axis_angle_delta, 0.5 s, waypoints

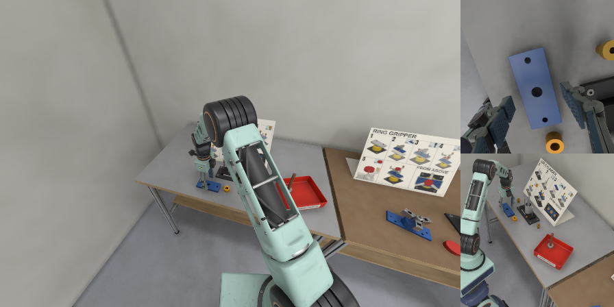R 525 277 50, 0 -1 -100, 97 -26 0, 72. Base. Camera 3 138 717, 75 3 -67, 4 -100 0

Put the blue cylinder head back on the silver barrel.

position: 0.0 0.0 -2.6; rotation: -0.42 0.72 0.56 0.3
base: 0.0 0.0 0.0
